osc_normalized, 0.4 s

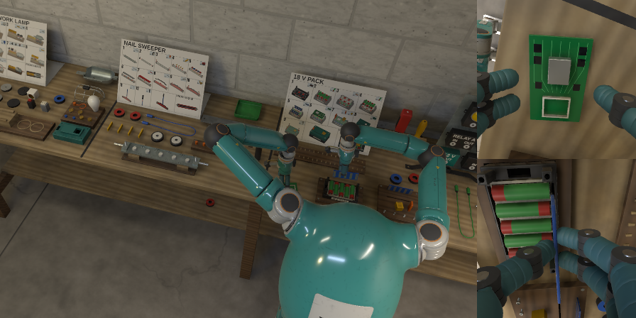R 422 27 120, 5 -13 -99, 100 2 5, 0, tips 0 -9 145, 12 7 146, -12 7 146. L 347 263 59, 0 -1 -100, 96 28 0, 60, tips 0 40 140, 12 -38 140, -12 -38 140. Base. Camera -785 262 1485, 64 11 -76, 23 -97 6

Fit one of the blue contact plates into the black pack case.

[0.017, 0.000, -0.079, -0.002, 0.019, 0.000, 1.00, 0.000, 0.000, 0.000, 0.000, 0.000, 0.000, 0.000, 0.000, 0.000, 0.000, 0.000, 0.000, 0.000, 0.000, 0.000, 0.14, 0.000, -0.009, -0.030, 0.000, 0.029, -0.045, 0.000, 0.031, -0.049, 0.000, 0.000, 0.000]
